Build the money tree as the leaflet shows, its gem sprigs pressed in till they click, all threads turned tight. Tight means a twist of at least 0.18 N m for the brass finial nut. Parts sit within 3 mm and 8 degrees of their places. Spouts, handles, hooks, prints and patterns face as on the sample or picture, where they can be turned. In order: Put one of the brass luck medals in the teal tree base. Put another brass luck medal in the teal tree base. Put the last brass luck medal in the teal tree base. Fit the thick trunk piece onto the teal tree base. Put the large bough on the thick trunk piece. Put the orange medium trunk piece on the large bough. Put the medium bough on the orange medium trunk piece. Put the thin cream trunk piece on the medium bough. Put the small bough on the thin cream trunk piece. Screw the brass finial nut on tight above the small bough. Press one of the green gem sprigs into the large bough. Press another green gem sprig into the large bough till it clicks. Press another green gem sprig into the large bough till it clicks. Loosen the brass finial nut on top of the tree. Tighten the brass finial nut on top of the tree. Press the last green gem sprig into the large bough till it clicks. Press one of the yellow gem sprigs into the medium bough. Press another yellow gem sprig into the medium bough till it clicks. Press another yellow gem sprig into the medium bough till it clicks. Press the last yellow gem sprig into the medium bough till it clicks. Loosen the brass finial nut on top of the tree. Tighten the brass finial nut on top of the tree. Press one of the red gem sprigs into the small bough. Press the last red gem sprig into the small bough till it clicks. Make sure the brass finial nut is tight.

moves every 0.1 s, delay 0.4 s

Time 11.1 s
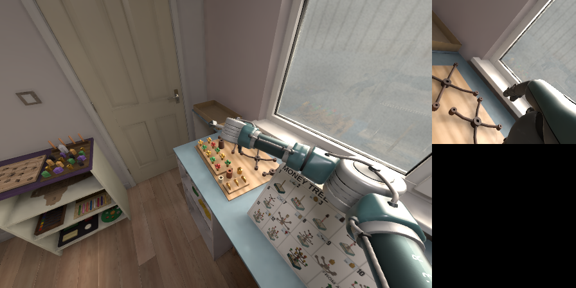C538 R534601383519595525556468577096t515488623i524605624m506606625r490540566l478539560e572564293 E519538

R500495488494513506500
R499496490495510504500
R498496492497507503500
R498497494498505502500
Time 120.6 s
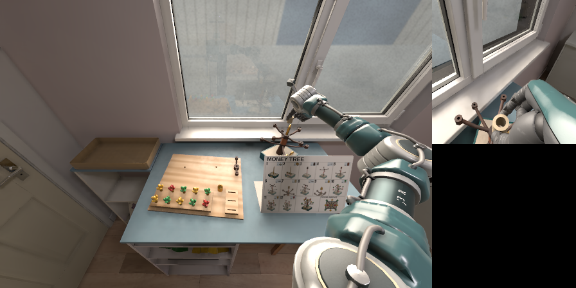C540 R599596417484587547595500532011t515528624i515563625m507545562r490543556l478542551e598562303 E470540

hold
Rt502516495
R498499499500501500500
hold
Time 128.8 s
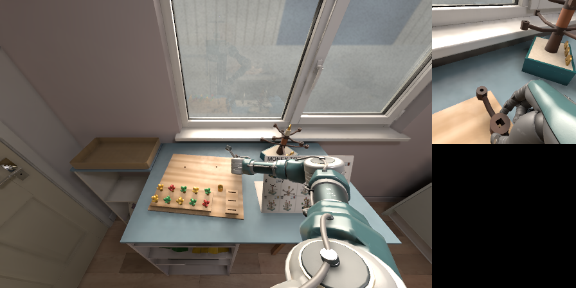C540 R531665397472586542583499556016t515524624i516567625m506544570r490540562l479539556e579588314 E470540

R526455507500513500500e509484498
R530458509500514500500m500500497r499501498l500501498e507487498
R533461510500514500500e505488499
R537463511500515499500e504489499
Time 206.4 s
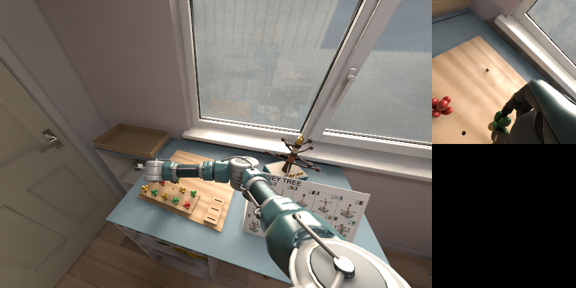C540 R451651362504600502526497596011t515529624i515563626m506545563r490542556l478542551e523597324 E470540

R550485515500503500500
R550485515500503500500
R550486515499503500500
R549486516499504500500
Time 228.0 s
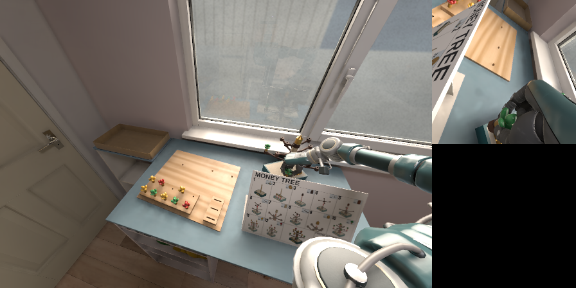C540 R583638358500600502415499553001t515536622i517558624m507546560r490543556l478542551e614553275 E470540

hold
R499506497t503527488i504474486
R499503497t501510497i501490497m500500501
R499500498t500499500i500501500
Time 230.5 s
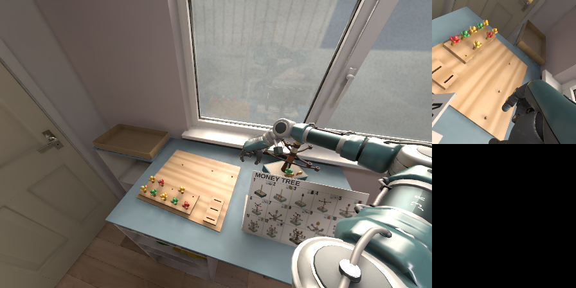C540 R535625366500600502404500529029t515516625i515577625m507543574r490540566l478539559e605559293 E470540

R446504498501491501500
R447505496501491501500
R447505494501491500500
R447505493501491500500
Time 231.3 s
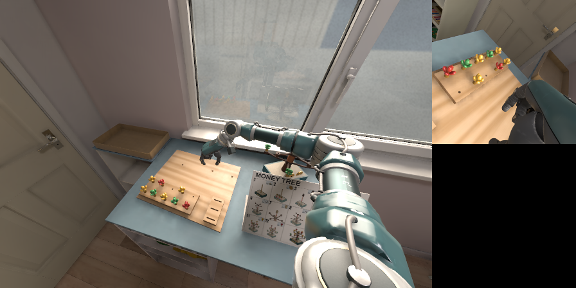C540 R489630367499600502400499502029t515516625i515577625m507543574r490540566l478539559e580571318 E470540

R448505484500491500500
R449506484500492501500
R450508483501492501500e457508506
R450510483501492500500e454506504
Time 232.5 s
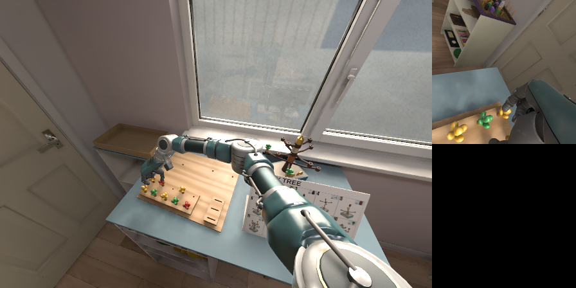C540 R424645350497600501407497464029t515516625i515577625m507543574r490540566l478539559e524583330 E470540

hold
hold
hold
R500499499
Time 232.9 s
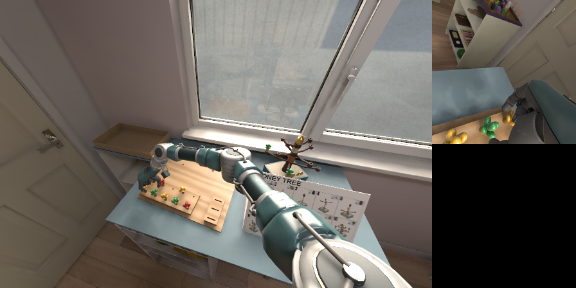C540 R420653349496600502408497460029t515516625i515577625m507543575r490540566l478539559e516589326 E470540

R500503499t500505500i500496500
R500510499
R500516498t500505500i500496500
R500518498501501499500t500505500i500496500
R500516498t500505500i500496500
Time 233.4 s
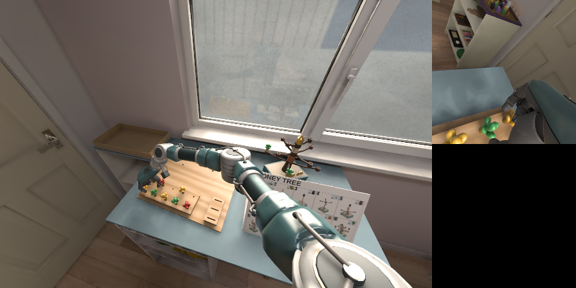C540 R420654349496600502408497460029t515516625i515577625m507543575r490540566l478539559e515589326 E470540

R500511498t500505500i500496500
R500506498t500505500i500496500
R500503498t500505500i500496500
Rt500505499i500496500
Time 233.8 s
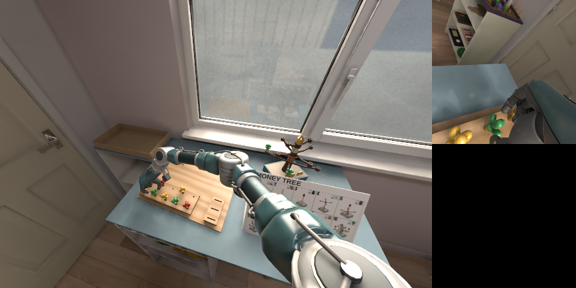C540 R420660349496600502408498461021t515522625i515573625m507543574r490540566l478539559e514593324 E470540

R500500498t500505500i500496500
Rt500503499i500497499
Rt501508498i501492498m500500498r500500498l501500499
Rt502513495i502487496m500500497r500500497l501500497
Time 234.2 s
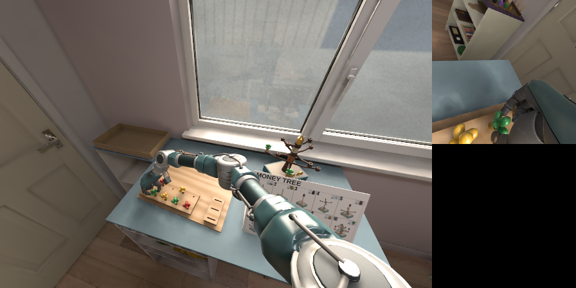C540 R420663349497600503408498461013t515528625i515568625m507543574r490540566l478539559e513594323 E470540

Rt501514496m500500497
Ri502486496m500500497r500500497
R500499497m500500497r500500497l500500498
Rm500500497l501501498
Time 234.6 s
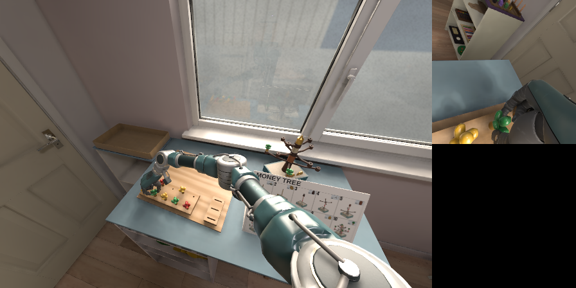C540 R420663349497600503408498461011t515529625i515567625m507543574r490540566l478539559e513594323 E470540

Rm500500497r500500497l501501498
Rm500500497r500500497l500501498
hold
R500497498t502515496i502486496m500500497r499501497l500500498
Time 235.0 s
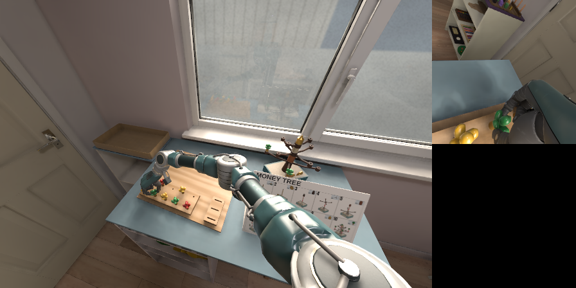C540 R420663349497600503408498461009t515531624i516566625m507543570r490540562l479539556e513594323 E470540

R500490498t502516495i502485495m500500497l500501498e500493503
R502481500500501500500i502484495e505488506
R512474504500505500500m500501498r500501499e520486510
R526471507500509500500e536485513
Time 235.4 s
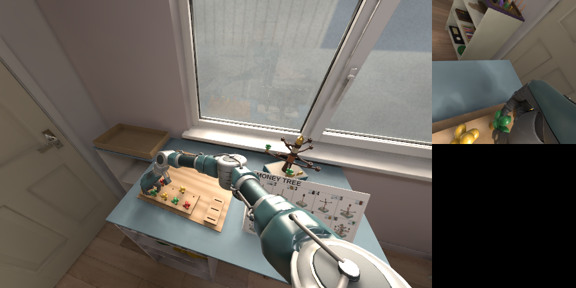C540 R420663349497600503408498461009t515531624i516566625m507543567r491540559l479541553e513594323 E470540

R538472511500512500500e547484512
R545475514499514500500r500502499e550484509
R548479515499515500500e551485504
R548480515500516500500e550485500
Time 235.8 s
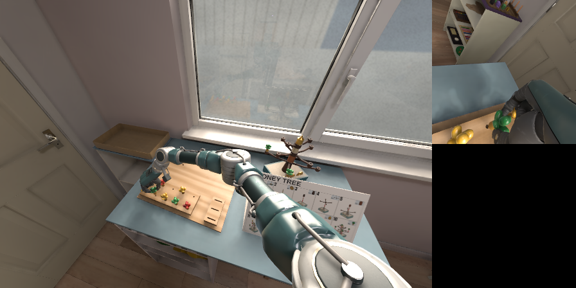C540 R421658349497600503407498463009t515531624i516566625m507543564r490541557l478541551e518590326 E470540

R548482515500516500500e548485497
R548483515500516500500e546485494
R549483515499517500500e544485491
R550484515499518499500
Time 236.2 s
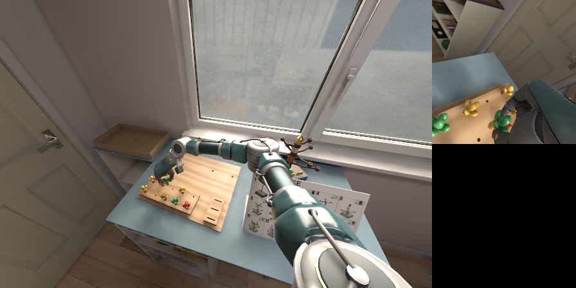C540 R438647355497600503402498481009t515531624i515566625m507544563r490542556l478542551e540583330 E470540

R550484516500518499500
R549484516500518500500
R549485515500518500500
R549486515500518499500
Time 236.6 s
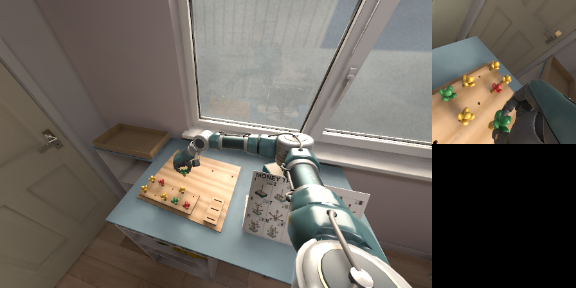C540 R462638363497600503400497509009t515531624i515566625m507544563r490543556l478542551e561576327 E470540

R549485515500518499500
R548485515500518500500
R548486514500519500500
R548486514499519499500
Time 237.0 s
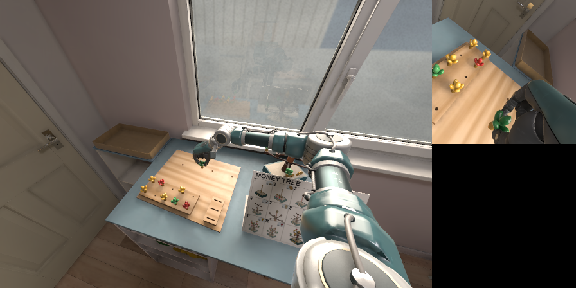C540 R481633369498600503406497533009t515531624i515566625m507544563r490543556l478542551e577571320 E470540

R547486515500518499500
R547486515500518499500
R548486515500519500500
R548485515500519500500
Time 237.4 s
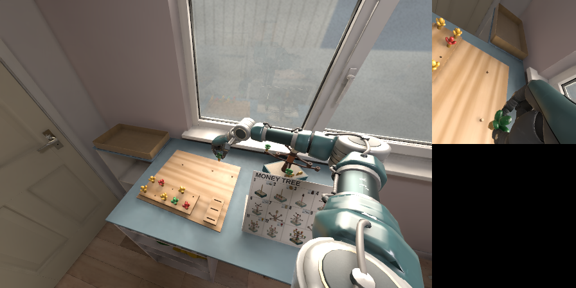C540 R505626377499600503420497560009t515531624i515566625m507544563r490543556l478542551e590566311 E470540

R548486514500518499500
R547485514500518499500
R547486515500518499500
R549486515500519499500
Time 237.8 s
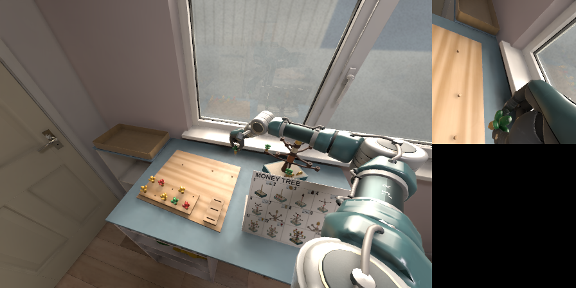C540 R526620385500600502440498580009t515531624i515566625m507544563r490543556l478542551e597563304 E470540

R549486515500519500500
R550487515500518500500
R551489516500518499500
R551491516500518499500
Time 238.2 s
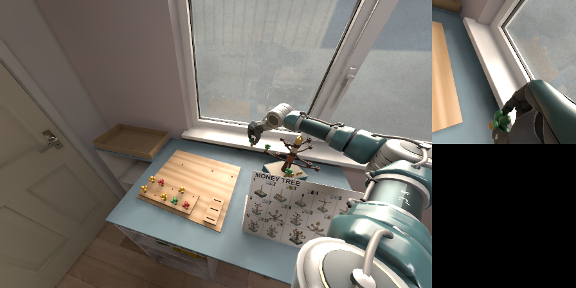C540 R548614392501600501465499593009t515531624i515566625m507544563r490543556l478542551e601561299 E470540

R550493515500517499500
R550495515500517499500
R551499515500517499500
R550503515501516499500
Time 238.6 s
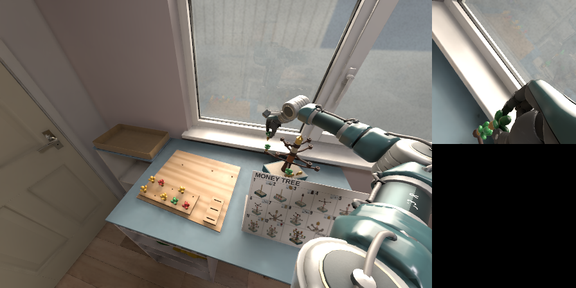C540 R570609399501600500492500600009t515531624i515566625m507544563r490543556l478542551e602560297 E470540

R546510513501515499500
R541517512501514499500e484502520
R534527509500513499500e481503520
R525533507501512499500
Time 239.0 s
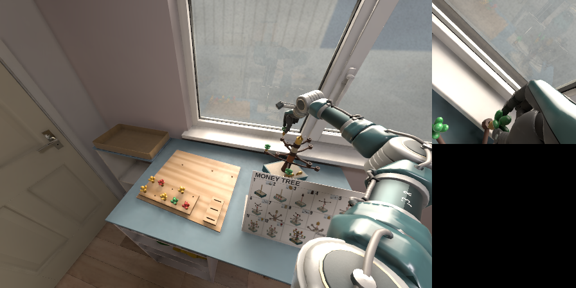C540 R592608407501600499518501598009t515531624i515566625m507544563r490543556l478542551e600561300 E470540

R514533503501509499500
R505527499500506499500
R501514497500504499500
hold
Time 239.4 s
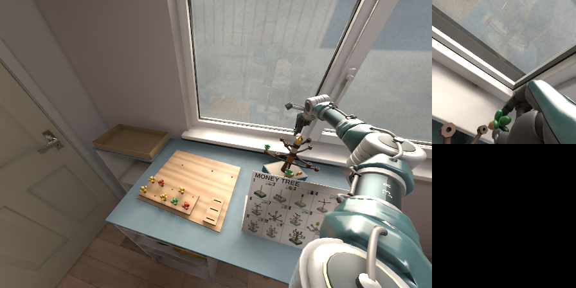C540 R609615412501600499536501593009t515531624i515566625m507544563r490543556l478542551e594563307 E470540

hold
hold
hold
hold
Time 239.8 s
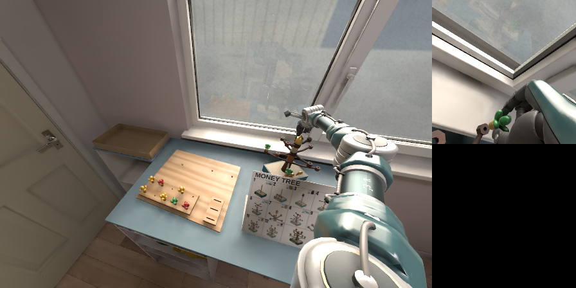C540 R615627414501600498548501588009t515531624i515566625m507544563r490543556l478542551e589566311 E470540

R497499497
hold
hold
hold
R498501496501504500500
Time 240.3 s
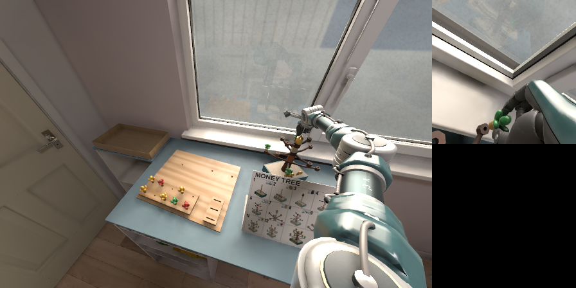C540 R615627414501600499549501587009t515531624i515566625m507544563r490543556l478542551e589566311 E470540

R498505495502507500500
R499505496501505500500
R499504497
R498504497
R498504497
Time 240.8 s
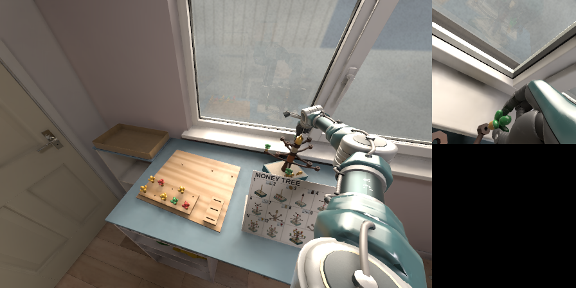C540 R615628414501600499551500586009t515531624i515566625m507544563r490543556l478542551e590566311 E470540

R499504497
R499503497
R498501497
hold
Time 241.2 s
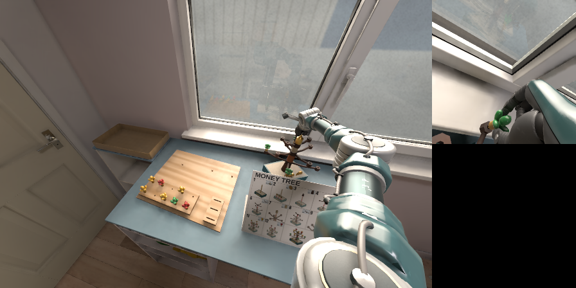C540 R615631414501600500554500584009t515531624i515566625m507544563r490543556l478542551e589567311 E470540

R499499497
hold
hold
R498503497t502520493i503480493
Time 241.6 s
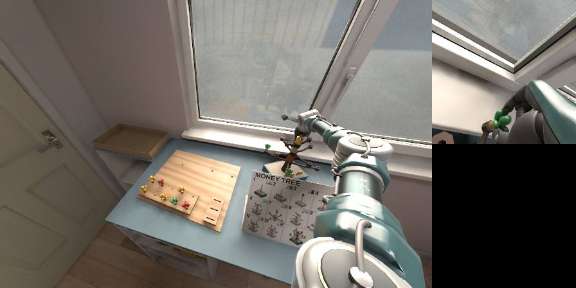C540 R615633414501600500554500584009t515531624i515566625m507544563r490543556l478542551e589567311 E470540

R498507496t504533486i506467485m500500501r500500501
R499509496t505541479i508460479
R499512496i508460478m500501500
R499515496r499500500
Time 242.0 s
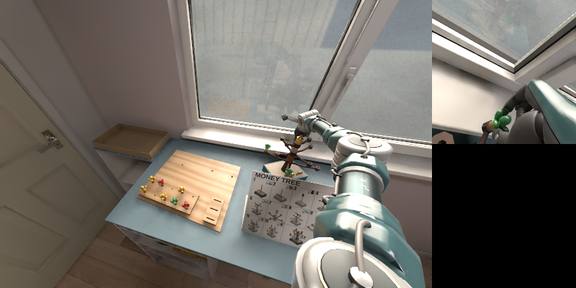C540 R615633414501600500554500584009t515531624i515566625m507544563r490543556l478542551e589567311 E470540

R499518496t506539479i508460479
Rt505532482
R497506496t506534480i507465481r500500499
hold
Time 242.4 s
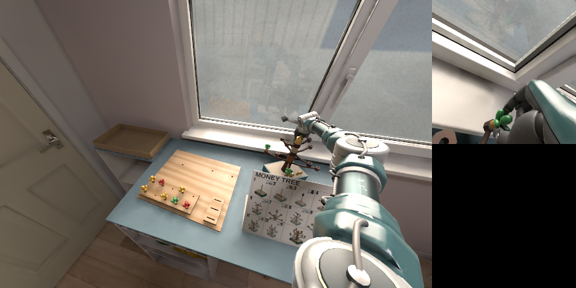C540 R615634415501600501554499584007t515533623i515565624m507545564r490543557l478542551e589569313 E470540

hold
R498509497
R498511497
R498511497
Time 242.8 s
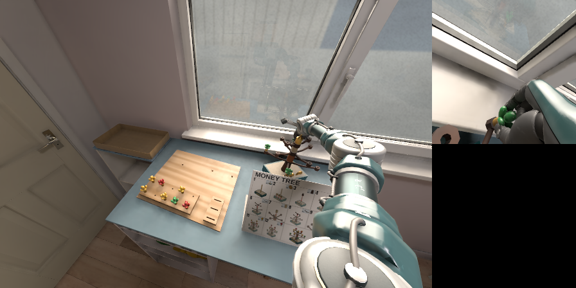C540 R615637414501600501555499584000t515539622i516561623m507545562r489543556l478542551e588570313 E470540

hold
hold
R498514498
R498516498
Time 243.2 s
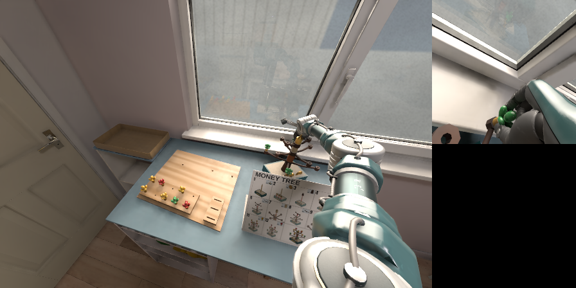C540 R616638415501600501555498584000t516539622i516561623m507546562r490543556l478542551e588570314 E470540

hold
Rt505529484i506473485
Rt505529483
hold
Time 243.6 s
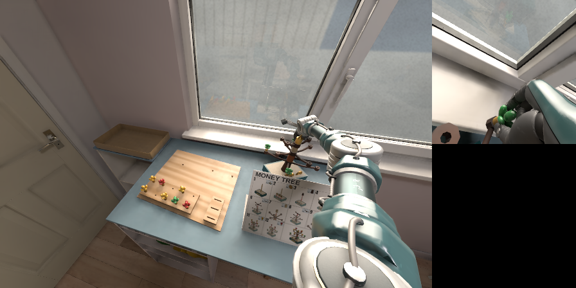C540 R616638415501600501555498584000t516539621i516561623m507546562r490543556l478542551e588571314 E470540

R494509499t505531482i506472484
R494512498
R494514498t506531482i506472483
R494515498
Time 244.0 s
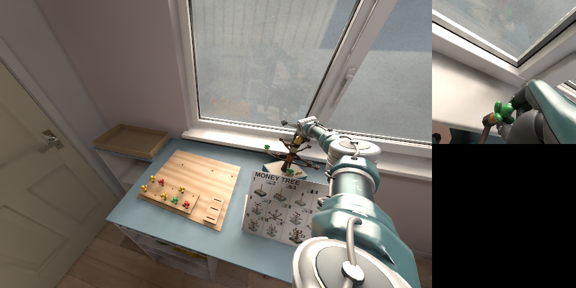C540 R616640414501600501555499584000t515544620i517552621m507545563r490543556l478542551e587571314 E470540

Ri506471483
hold
hold
R494518499t506532481
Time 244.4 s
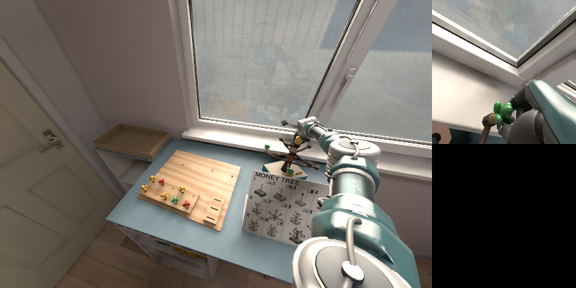C540 R617640415501600502555498584000t514544620i517552621m507545563r490543556l478542551e587571314 E470540

R495520499
hold
R494520498
hold
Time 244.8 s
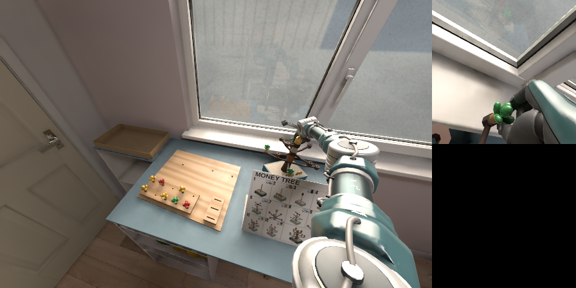C540 R617640415501600502555498583000t514544620i517552621m507545563r490543556l478542551e587572315 E470540

hold
R494515498t507528484i505477487r500500501
R494511498t505508496i501495498m500499504r500498503l500499501
R494507498t503482503i498518504m499498508r500498506l501498506
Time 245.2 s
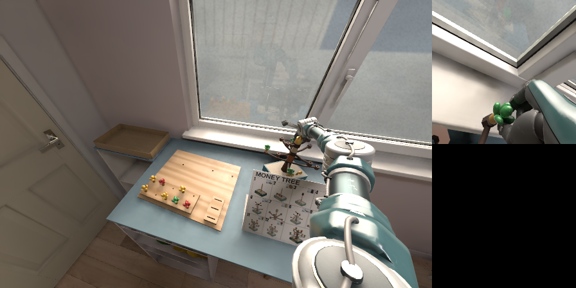C540 R618640416501600502555498583000t513544621i518550620m507545563r490543556l478542551e586572316 E470540

R494504498t502473503i498527505m499499509l501498505
R495502498t500475503i497531505l500499503
R495501499i497533505m500500506r500500502l500500502
R495498499i499508500r500500502
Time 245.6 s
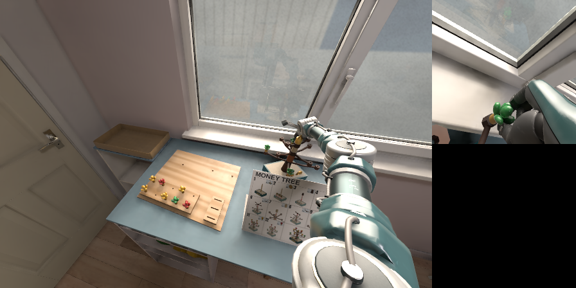C540 R617640415501600501555498583000t513543621i517551620m507545564r490542557l478541551e587572315 E470540

R496495497t500499500i500497500m500500504r500500502
R498494495r500500502l500500502
Ri500496500r500500502
R499496497
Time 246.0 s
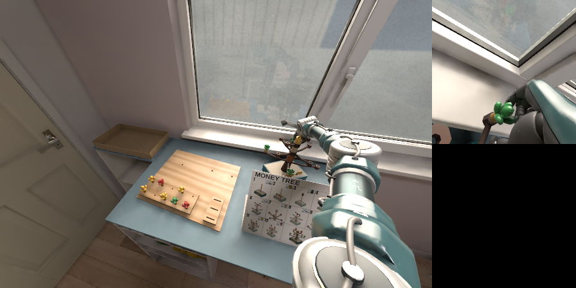C540 R616640414501600500554500584030t515517624i515581625m506544572r490541562l478539556e587571313 E470540

R499495498m500500499l501500501
R498491498m500500498
R498486498
R498482497
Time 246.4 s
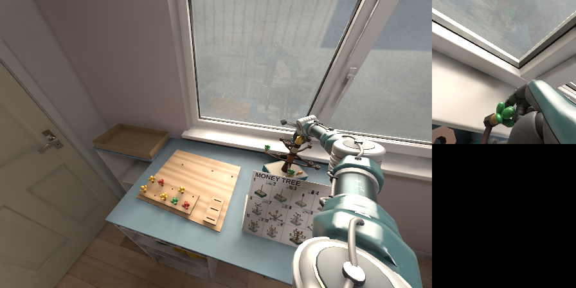C540 R615639413501600500554500584030t515516624i515578625m506544576r490541565l478539559e588570312 E470540

R498480498
R498480498
R498482498
R498489497
